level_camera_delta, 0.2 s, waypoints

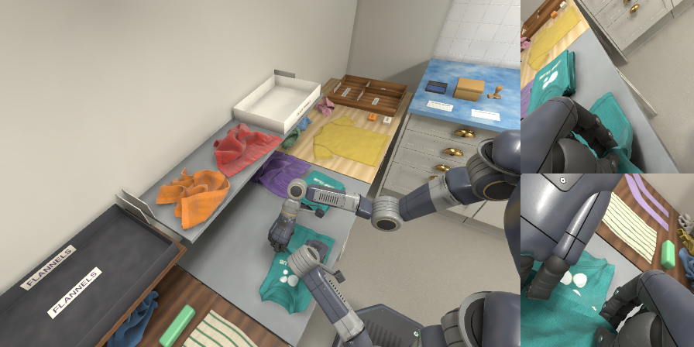R 21 888 486, -2 100 1, -54 0 -84, 3, tips 16 43 122, 21 60 125, 4 61 125, -13 56 122, -27 58 109. L 134 890 415, -2 100 1, -54 0 -84, 0, tips 16 -44 122, 20 -58 125, 4 -59 125, -13 -55 122, -27 -56 109. Base. Camera 978, -6 71 70, 100 8 0

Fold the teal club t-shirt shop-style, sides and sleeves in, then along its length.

R500475500499502498498t501512495i500489496m500495498r500500500l500500500 L495475500499498498500t501488495i500509497m500503499r500500500l500500500 B500500500
